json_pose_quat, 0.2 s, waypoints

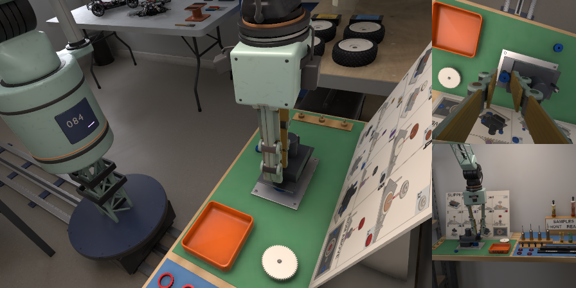R 854 -29 99, 0 0 -100, -13 99 0, 29. Camera 998 -371 475, -48 60 -65, 84 51 -15
{"arm": {"position": [0.854, -0.029, 0.099], "rotation": [0.001, -0.067, 0.998, -0.001], "gripper": 0.029}}

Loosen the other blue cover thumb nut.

{"arm": {"position": [0.854, -0.028, 0.099], "rotation": [0.001, 0.108, 0.994, -0.001]}}
